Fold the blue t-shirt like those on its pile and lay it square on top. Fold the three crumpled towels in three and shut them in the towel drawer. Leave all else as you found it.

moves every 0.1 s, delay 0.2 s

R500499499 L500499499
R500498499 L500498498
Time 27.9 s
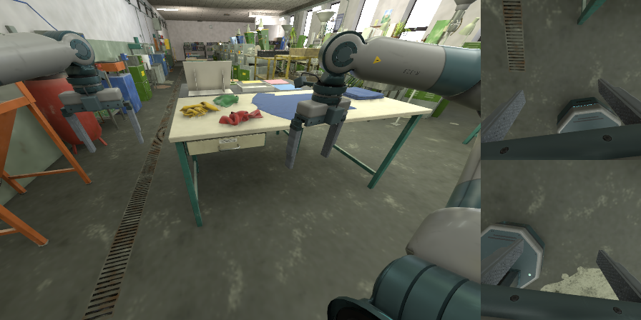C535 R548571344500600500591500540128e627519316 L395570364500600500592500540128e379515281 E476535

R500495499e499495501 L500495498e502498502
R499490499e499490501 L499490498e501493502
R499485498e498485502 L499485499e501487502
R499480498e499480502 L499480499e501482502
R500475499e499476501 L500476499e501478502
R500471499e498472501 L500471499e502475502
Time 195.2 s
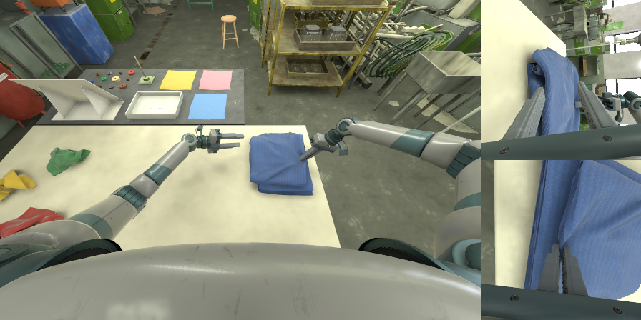C558 R580680359459591500409459501006e641579290 L500667382591530529528405509057e400634287 E500558

R505498497
R502499498500500501500
R500499498
hold
hold
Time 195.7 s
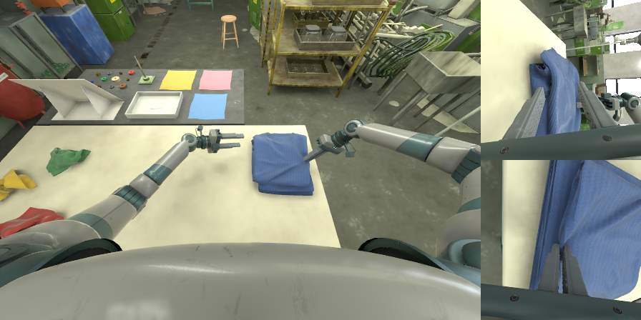C558 R584680358453588500412453501006e643580287 L500667382591530529528405509057e400634287 E500558

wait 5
R499497499500500500514e498497505 L500498499502502502500
R499496499500500500522 L500496498504504505497
R501494499 L500494498506507510500
R502491499500500499500 L501493497507509513500
R506485501499503496500 L501492497508511514500
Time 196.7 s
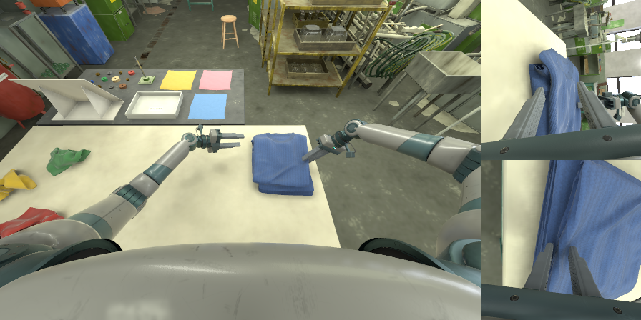C558 R584680357453588500412453501028e643579287 L500667382591531528530405507054e400633288 E500558

R509478503497507492506 L501492496508511515500
R510472506495512488500 L501492496508511515500
R508469510494514485500 L502492497509511515497
R505476509495514488500 L503493497509511515500
R502485508496513492500 L503494497509511515500
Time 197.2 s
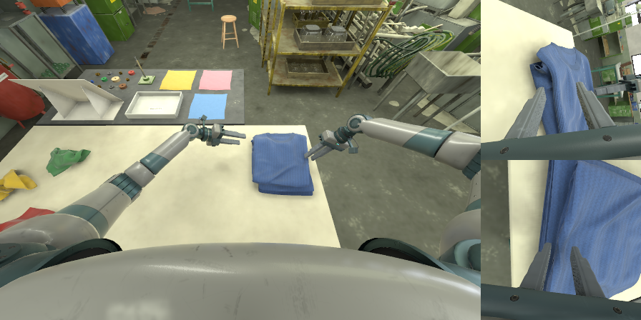C558 R587673358460592501409460508034e644575287 L501664381587546519549413491054e396626296 E500558

R500493507497515495500 L502495497508511516500
R498496508497518496503 L503495497508511516500
R498496509497520496500 L503496497508511515500
R498496509497520496500e493495512 L503497496508511515500
R498496509497520496500e492496513 L503498496507513513500
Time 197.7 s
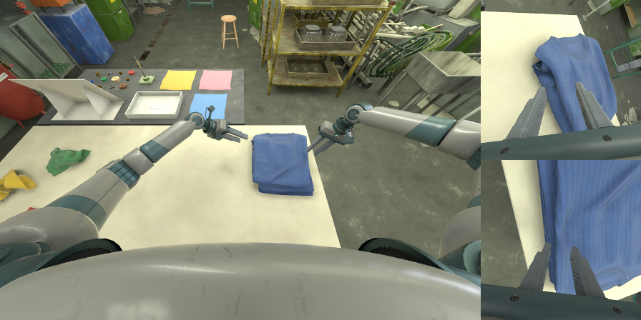C558 R588667362472596502409473531037e644570291 L502662380577563513563428471051e396618304 E500558

R497496509497521496500 L504498496506515512497
R497496509497521496500 L504498496506516511500
R498496508497521496503 L505499495505516512500
R498496508497520495500 L506498495505516511500
R498496508497520495500 L506498494505517511500
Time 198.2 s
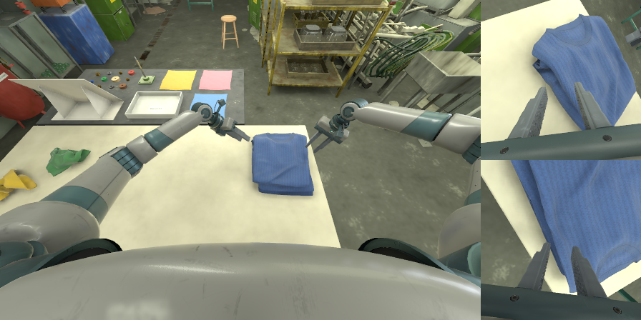C558 R587666367478598505421480558037e641569294 L504661378566575506568445452048e401611313 E500558

R498496509497521495500 L506499494505517511500
R498496509497521496500 L506499494505517511500
R498496508497521496500 L506499495505516512500
R498496508497521496500 L507498495505516512500
R498495508497521496500e487497516 L508498495505516512500
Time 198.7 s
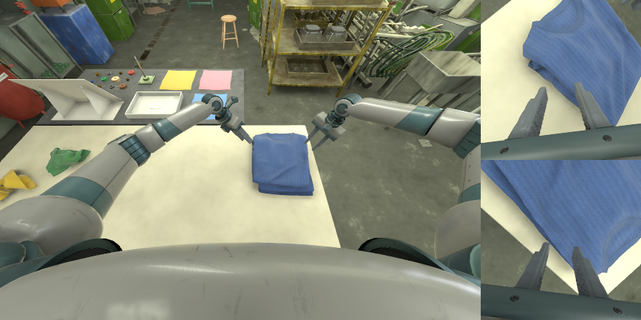C558 R587665371486599505442488580040e638568299 L507661376553585498561460432048e408604320 E500558

R498495508497520496503 L509498495505516511500
R497495508497520496500 L509499495505517511500e528482516
R498496507496520495500 L508499495505517511497
R498496507496521495500 L509499495505516511500
R498496507497520496500 L509499495505516511500
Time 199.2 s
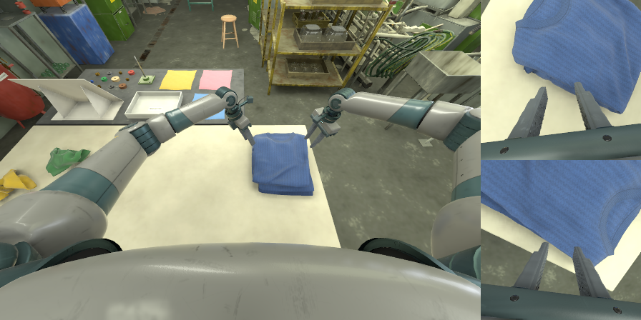C558 R587663374493600504468494595043e634567304 L511661375537593494548475416048e418597326 E500558

R498496506498517496500 L510498495505516511500
R498497504498513497500 L510498495505516511500
R499497502 L511498495505516512500
L512499495505517512500
L512499495505517511500
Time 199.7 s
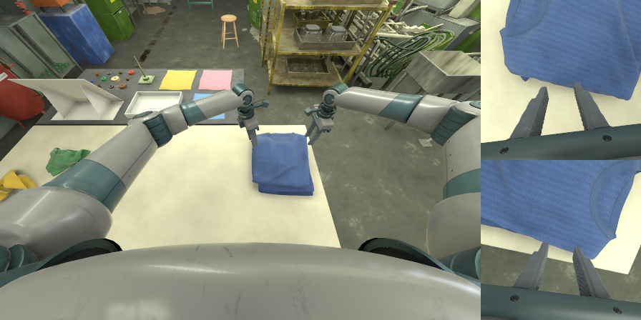C558 R586662377499600500495500600043e629567308 L515661373520598494530488405045e429591331 E500558

L512498496505516511500
L509499496504513509500
R498499499 L507498497503510507500
L503499497502506504500
L501499498
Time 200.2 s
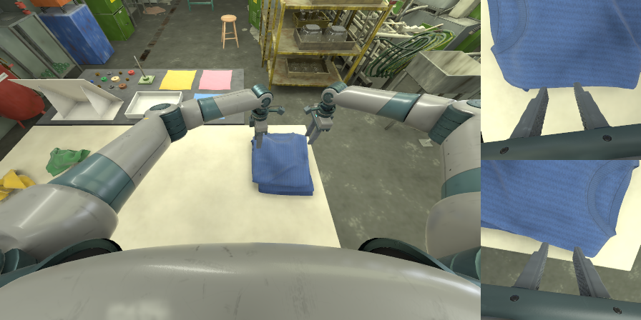C558 R586662378500600499497501600043e628567309 L520661372503600498508498400045e443586333 E500558

hold
hold
B503500500
B512499499
B524499499
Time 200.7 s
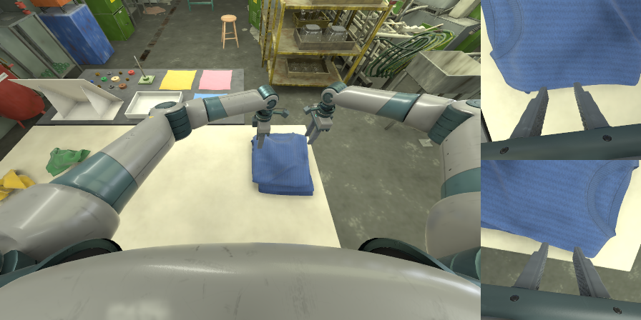C558 R586662378500600499497501600043e628567309 L522661371500600500502500400045e446585333 E500558

B532499499
B533498499
B527498499
B515499499
hold
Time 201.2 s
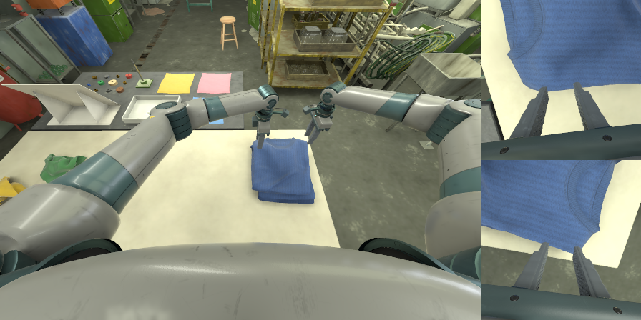C558 R586663378500600499497501600043e628567309 L522662372500600499502499400045e446585333 E500558

hold
hold
hold
hold
hold
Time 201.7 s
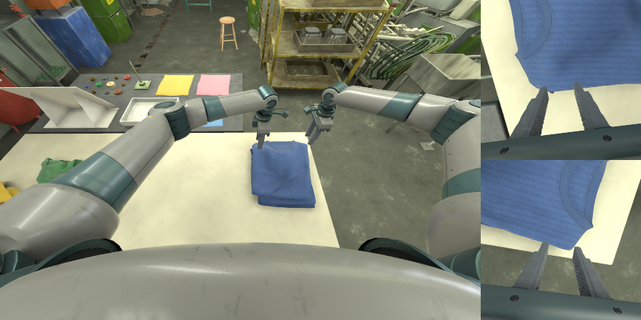C558 R586661378500600500497500600043e629567310 L522660371500600500502500400045e445585335 E500558

hold
hold
hold
hold
hold
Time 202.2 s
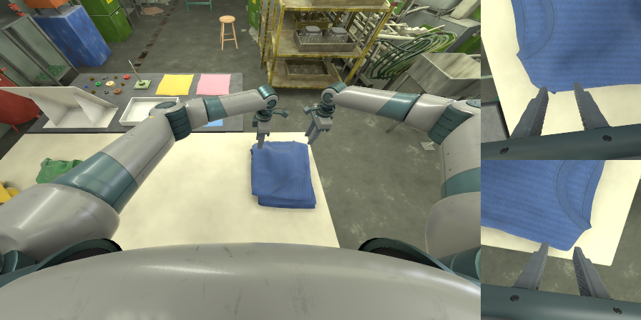C558 R586662378500600499497501600043e628567309 L522661371500600499503499400045e445585333 E500558

hold
R499502499 L499502499
R499508498e497511502 L499508498e503510499
R499517498e497519502 L499517498e503518499
R499523499e497526502 L499524498e503525499
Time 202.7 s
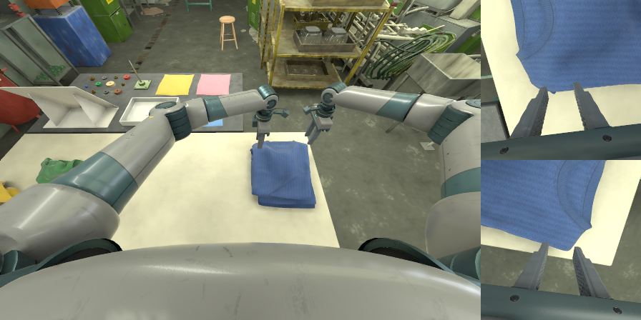C558 R586663378500600499497501600043e628567309 L522661371500600500503500400045e446585333 E500558

R500523500e497527502 L499524500e503525500
R500518500e498522502 L499518500e502521501
L499509499
hold
R498498498
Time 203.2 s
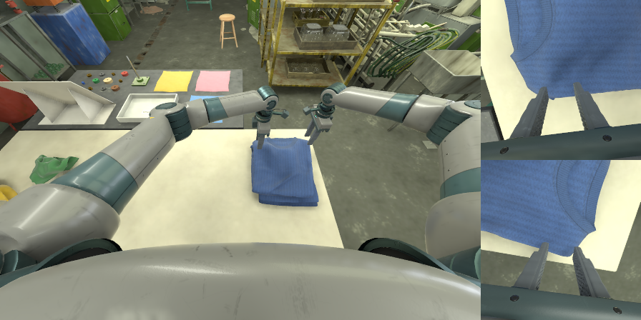C558 R586663378500600499497501600043e628567309 L522662371500600499503500400045e446586333 E500558

hold
hold
hold
R499500501 L500500504
R498500504499501500500 L502501510499501500500
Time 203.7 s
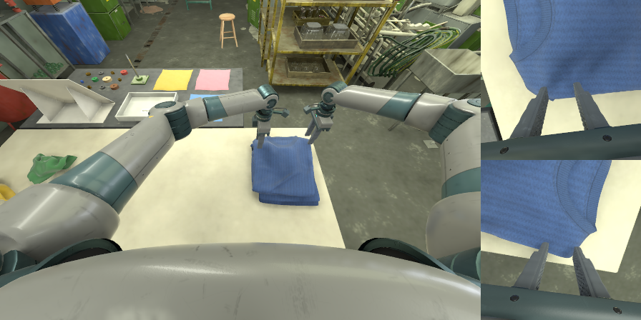C558 R586662378500600499497501600043e628566310 L522661371500600500503500400045e446585333 E500558

R497500507498501500500 L505502518498501500500
R496501510497502499500 L506503523497501500500
R495501512497502499500 L508503526497502499500
R495501512497502499500 L507503526497502499500
R496500510497501500500 L506502522497501499500
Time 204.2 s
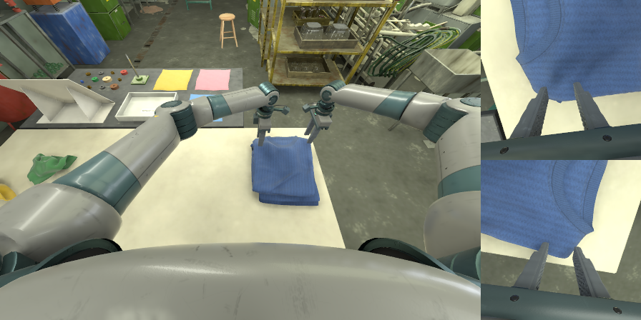C558 R585662380500600497498503600043e626567312 L523662377499600497502497400045e452584333 E500558

R496501506498501500500 L504502516498501500500
R497506503 L502507508
R498513501 L500513503
R499517499 L498517500
R499517499 L498517499
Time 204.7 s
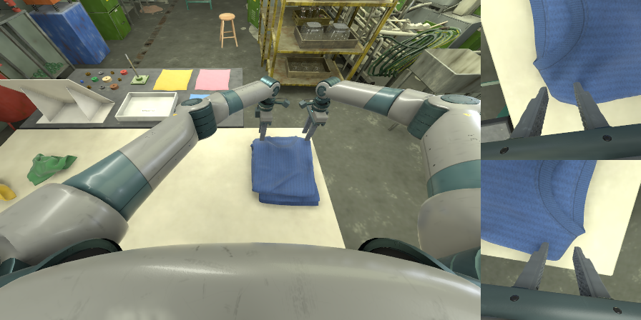C558 R584664384500600493500507600043e620569316 L526664385500600492499492400045e467581330 E500558

R499515499 L498515498
R499512499 L499512498
L499507497
hold
hold
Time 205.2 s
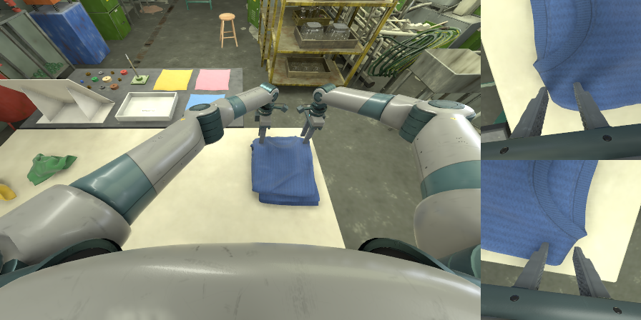C558 R584671385500600493501507600043e617573316 L526671386500600492499492400045e471584328 E500558

hold
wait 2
L498499497
R499500499
hold
hold
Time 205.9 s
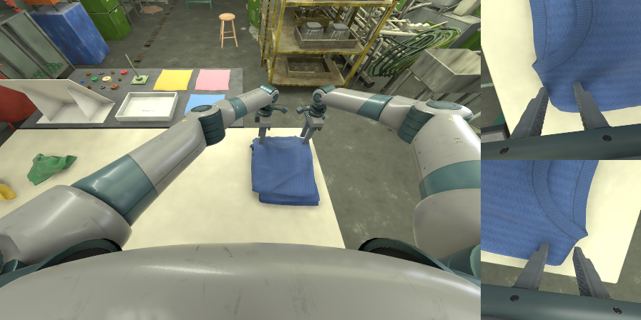C558 R584671385500600493500507600043e617573317 L526672386500600493499493400045e472584328 E500558

R499501497500500500500 L498500495
R499501495499500500495 L498501494500500500494
R499501493 L498501492499500500500
R499500493499500500493 L498500493499500500492
R499500492 L499500492
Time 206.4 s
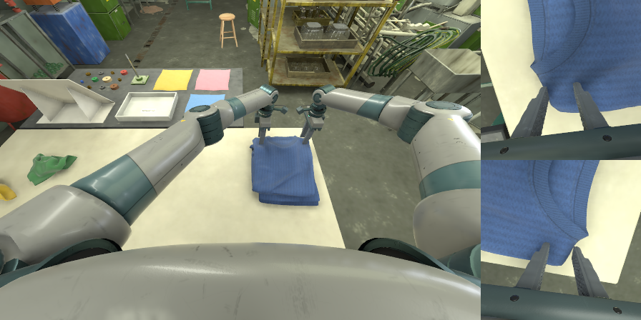C558 R584672384500600493500507600038e617573317 L526672385500600493499493400039e470585328 E500558

R499500493499500500492 L499499492499500500493
R499500492 L498499492
R499500493499500500493 L498499492499500499492
R500500492 L498499492499500499500
R499500493499500500497 L499499493
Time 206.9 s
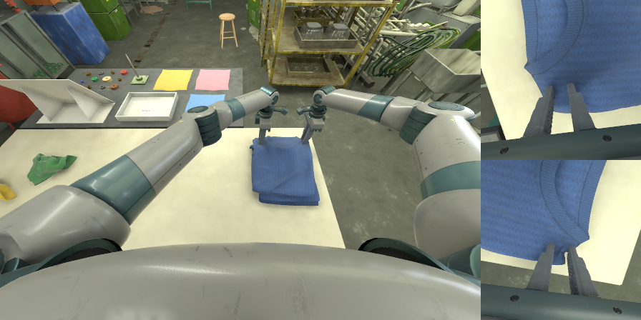C558 R584672382500600491500509600023e618573316 L526672383499600491499491400023e469585328 E500558

R499500494499500500492 L499499494499500500500
hold
R500500497499500500509
R500500497499500500497 L499499498500500500492
R499500497500501499493
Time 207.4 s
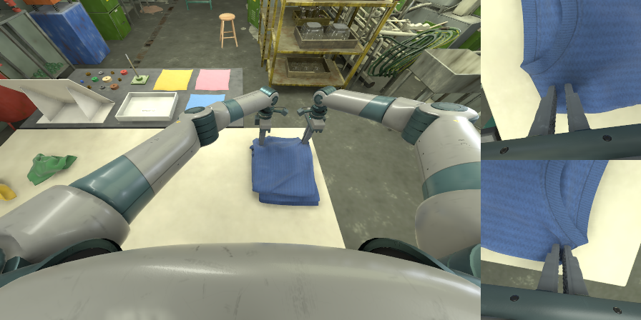C558 R584671380500600490500510600007e619573315 L526672381500599490499490401015e467586329 E500558

R499500498
L498499498500500500497
R500500498500500500500
R499500498500500500497 L498499498500500500507
hold
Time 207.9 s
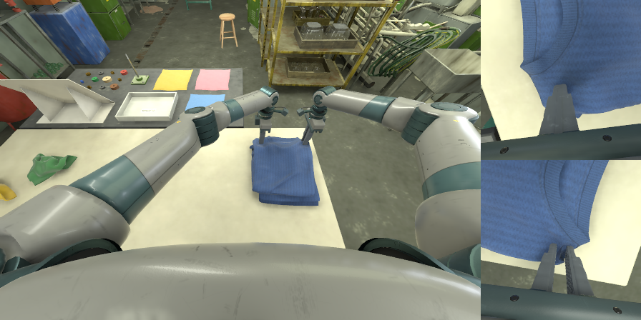C558 R584671380500600490501510600006e619573315 L526672381500599490499490401000e467586329 E500558

R499500499500500500504
hold
R500500499500500500495 L499499498500500500495
hold
hold
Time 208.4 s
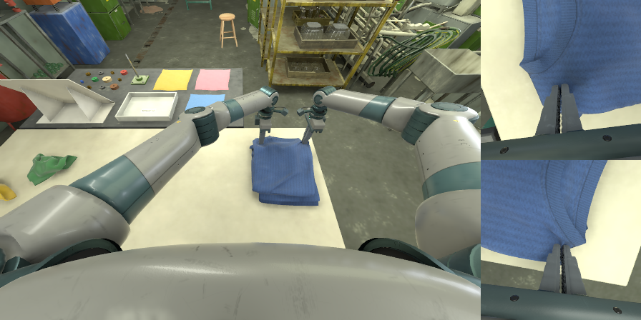C558 R584671380500599490501510599004e619573315 L526672381500599490499490401004e467586329 E500558

R499501498
hold
hold
L500494500503500500500
L500490502506500500510
L500488507506500500509
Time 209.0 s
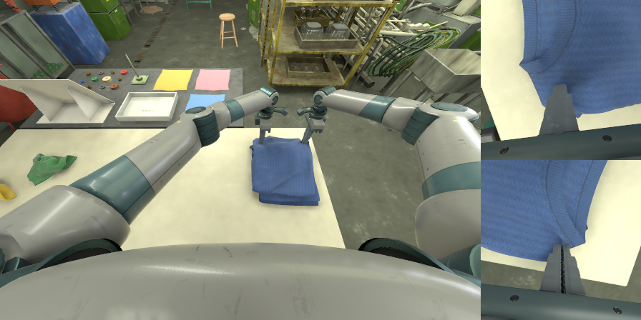C558 R584671380500600490501510599002e619573315 L526672381500599489499489401000e467586328 E500558

L499489510503500499521
L500494513
L500499512500500500528
L499505508
L498509503
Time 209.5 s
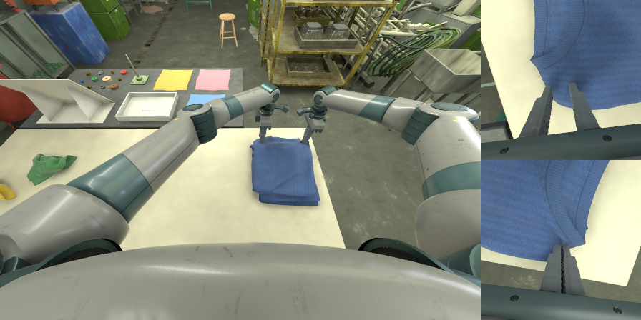C558 R584671380500600490501510599002e619573315 L527669385500600495499495400044e466584330 E500558

L497511500
L498511498
L499507498
hold
L498503498
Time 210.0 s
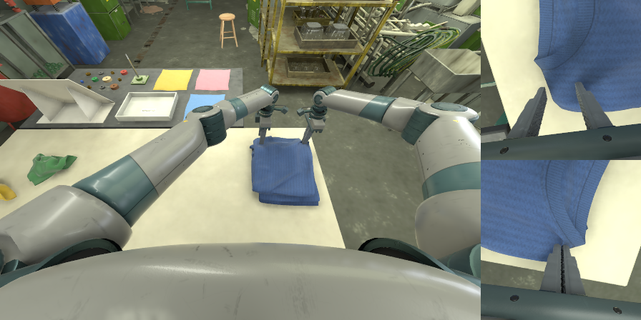C558 R584671380500600490501510599002e619573315 L527673387500600494499494400051e473584327 E500558

hold
hold
hold
L499502496
L499502495501500500494
L499502493
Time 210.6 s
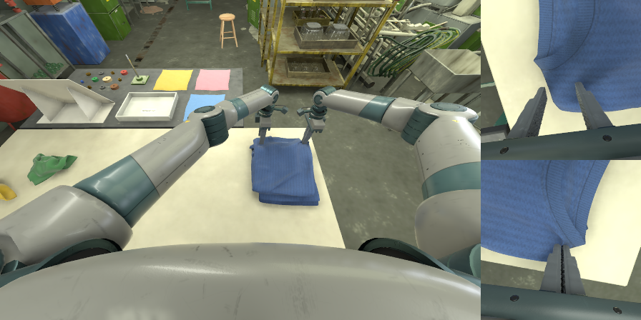C558 R584671380500600490501510600002e619573316 L527673387499600494499494400050e474584327 E500558

L499502492500500499492
L499502492
L498502493500499499493e495501501
L499502492
L498502493500500500492
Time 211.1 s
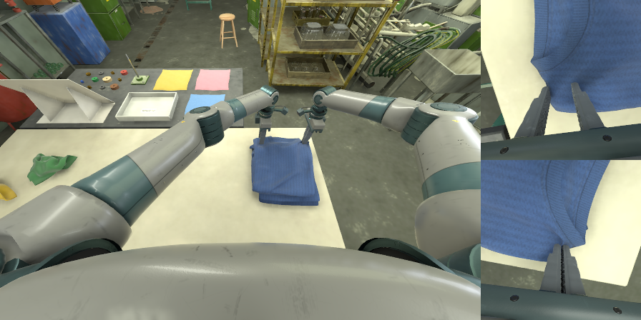C558 R584671380500599490501510599002e619573315 L527673385500600493499493400031e471585328 E500558

L499502492
L498502492500500500493
L498502492
L498502492500500500492
hold
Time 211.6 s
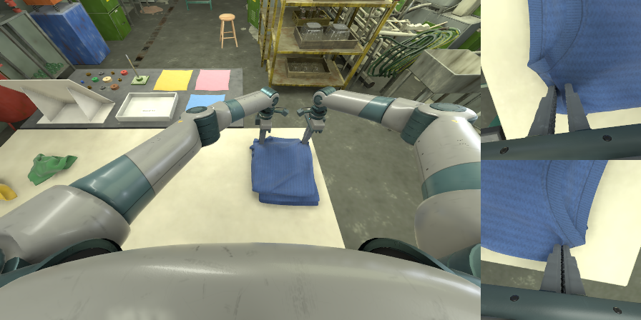C558 R584672380500599490501510599002e619573316 L527673383500600493499493400016e468586329 E500558

L498502495500500500497
hold
hold
hold
hold
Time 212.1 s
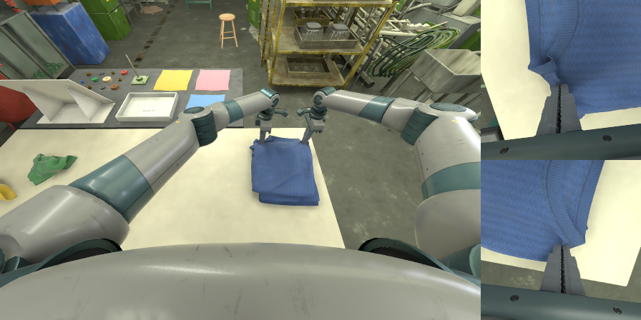C558 R584672380500599490501510599002e619573315 L527673382500600493499493400002e466586329 E500558

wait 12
R500495498501500500500 L498496496500500500500
R500489497502500500500 L499489495501500500500
R499481495504500500500 L499479493502500500500
R499474493506500500500e517483491 L499471491503500500500
R498467489506500500500 L498464488503500500500
R499464486504500500500 L497462484502500500500
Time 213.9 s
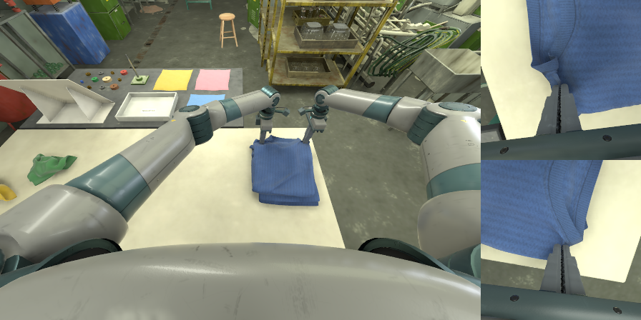C558 R584668379500600493501507600002e621572313 L527669380500600495499495400002e462586329 E500558

R498463481502500500500 L497461481502500500500
R498462479502500500500 L497462479e481485508
R498462477 L497463476501500500500
R498463474501500500500 L497464475501500500500
R497464473502500500500 L497465473502500500500
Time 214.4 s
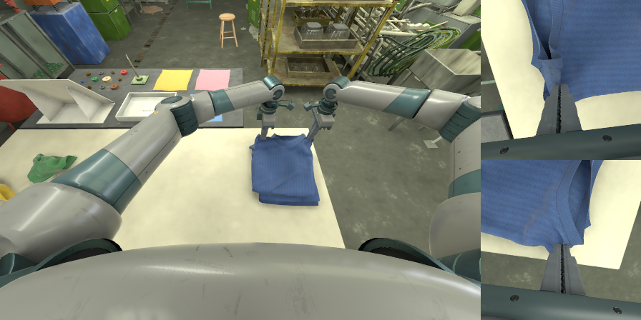C558 R584653373500600499501501600002e631563308 L526653374500600499499499400002e452581334 E500558

R497465472502500500500 L497466473502500500500
R497466472503500500500 L497467472502500500500
R497467471502500500500e516485482 L497467471502500500500
R497469469503500500500e515485482 L498469469503500500500
R497470468503500500500 L497470468503500501500
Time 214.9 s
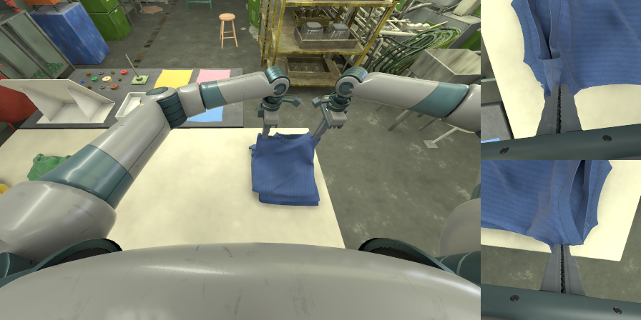C558 R583639362500600503501497600002e639556300 L525639363500600503499503400002e444576336 E500558

R498473467503500500500 L497472467503500501500
R498473466 L497473466503500500500e497488503
R498475465502500500500 L498476465503500500500e497477505
R498477464503500500500 L498478464503500500500e498475505
R498479463503500500500 L498479463503500500500e500472505
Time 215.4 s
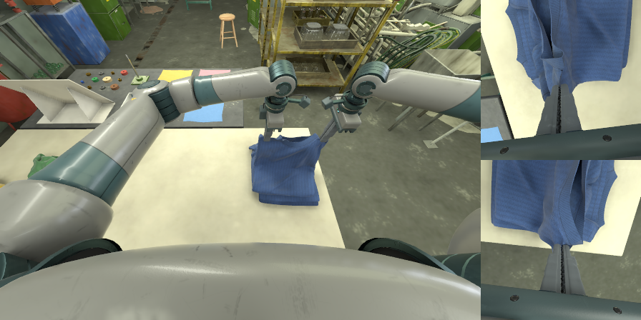C558 R582627349500600508501492600002e646551291 L524627350500600508499508400002e440572338 E500558

R498480463503500500500 L498480462502500500500e503471504
R498482464502500500500 L498482464502500500500e505475503
R499485467502500500500 L498485467502500501500e506482502
R499489472 L498489472e506490501
R499491479502500500500 L498492478501500500500
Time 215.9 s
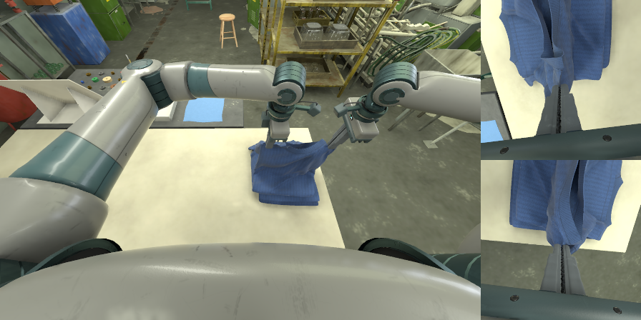C558 R582619334500599512501488599002e652548281 L524619335500599513499513401002e440560340 E500558

R498494487501500500500 L498495487
R498497493 L499497493
hold
hold
L499499499
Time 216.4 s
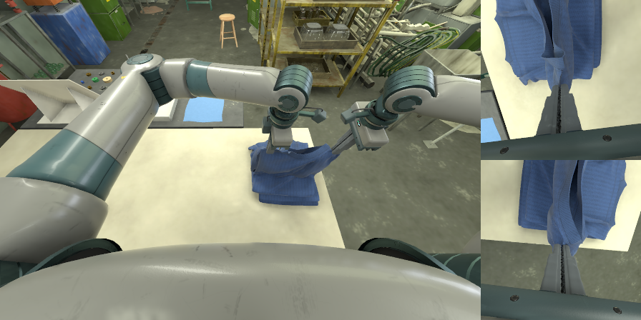C558 R581616328500599514501486599002e654547276 L524616329500599514500514401002e442557340 E500558

hold
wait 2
L499499500
R498499499 L500499500
hold
hold
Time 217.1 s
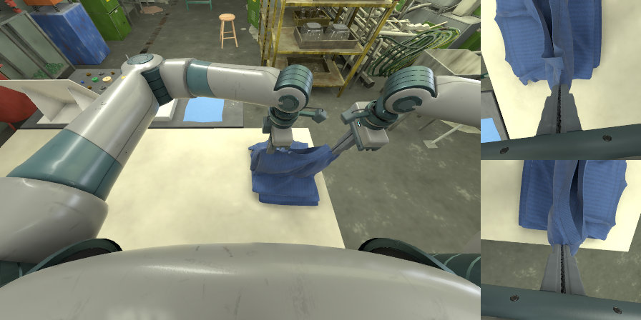C558 R581616327500599514501486599002e654547275 L524616329500599514500514401002e442557340 E500558

hold
hold
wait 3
R499503497 L498503496
R499508494499500500500 L498508494499500500500
R498514490498500500500 L498515491498500500500
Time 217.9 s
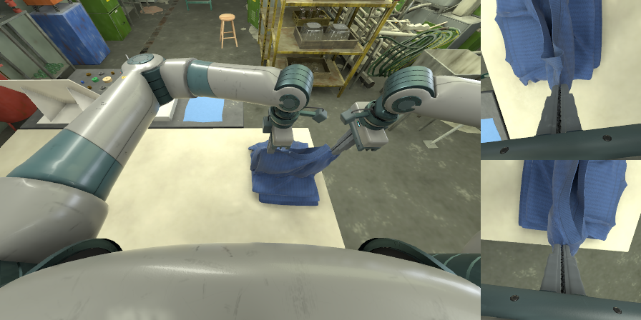C558 R581617327500599514501486599002e654547276 L524616329500599514500514401002e442557340 E500558

R498518488497500500500 L498519489497500500500
R498523486496500500500 L498523486497500500500
R498526485496500500500 L498526485496500500500
R498525485496500500500 L499525485496500500500
R498522486497500500500 L499523486496500500500
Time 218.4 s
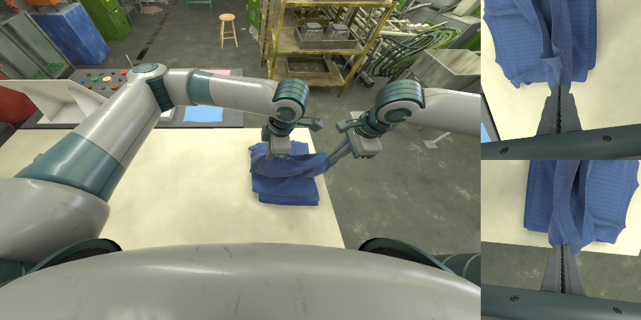C558 R581624323500599510501490599002e654550275 L524624325500599510500510401002e442562340 E500558

R499518489498500500500 L498519489
R499514491498500500500 L498514491498500500500
R499508494 L498508494
hold
hold
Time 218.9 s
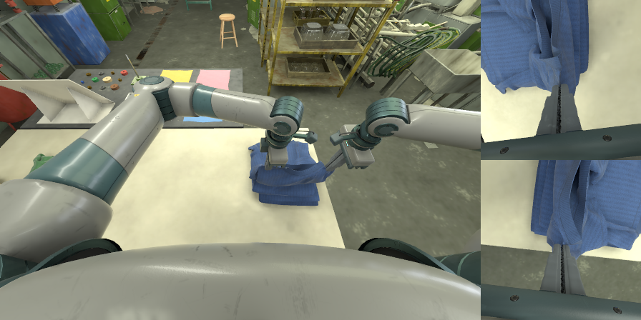C558 R581633319500600506501494600002e654553275 L523633320500600506499506400002e442569338 E500558

hold
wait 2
B494500500
B482500500
B468499500
B456499500
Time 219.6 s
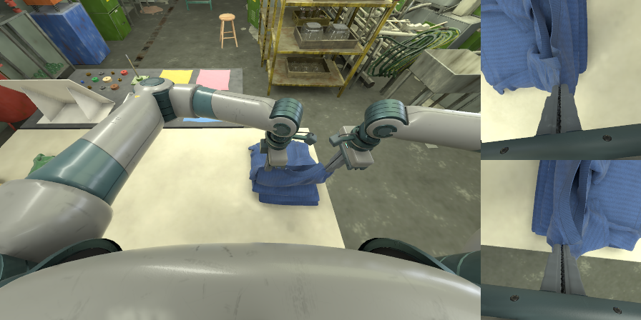C558 R581634318500600505501495600002e654554274 L523633320500600505500505400002e442570337 E500558

B447499500
B441499500
B438499500
B438499500
B443499500
